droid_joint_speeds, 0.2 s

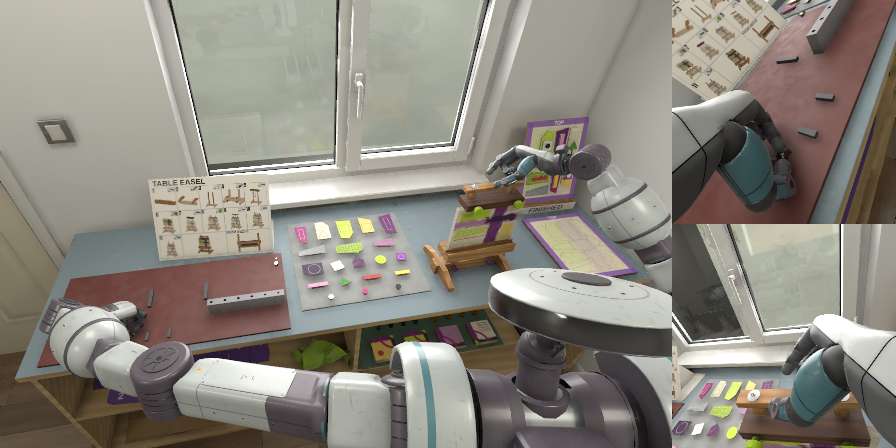R joints 98 48 -41 100 83 -63 50, 820 -142 404, -1 71 -71, 99 10 9, 23, tips 21 28 153, 22 88 155, 9 54 93. L joints 68 79 -53 29 139 -73 -93, 481 976 7, 0 0 -100, -89 45 0, 2, tips 24 -41 133, 27 -72 135, 9 -54 87. Torso joints 378. Base. Camera -215 347 1112, 75 0 -67, 2 -100 2

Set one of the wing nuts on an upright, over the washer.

[0.00, 0.00, 0.00, 0.00, 0.00, 0.00, 0.00, 0.81, 0.000, 0.000, 0.000, 0.000, 0.000, 0.000, 0.000, 0.000, 0.000, 0.00, 0.01, 0.00, 0.01, 0.00, 0.00, 0.01, 1.00, -0.002, 0.005, 0.006, 0.000, -0.005, 0.002, 0.000, 0.000, -0.005, 0.000, 0.000, 0.000, 0.00]
